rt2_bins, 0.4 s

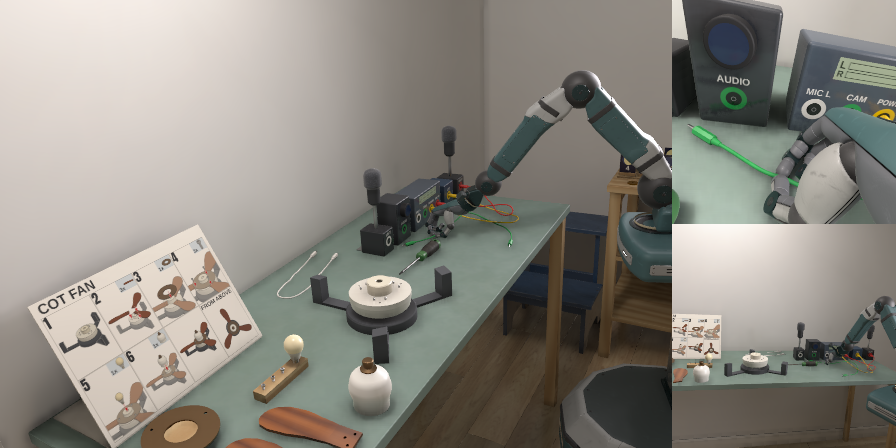R 670 -36 -3, 32 38 -87, 76 -64 0, 0, tips 18 37 107, 19 51 108, 7 43 74. Base. Camera 463 1680 746, 27 -89 -37, -96 -25 -10

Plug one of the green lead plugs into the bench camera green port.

0 128 128 128 128 128 128 254 129 133 124 129 124 124 128 128 125 128 128 128
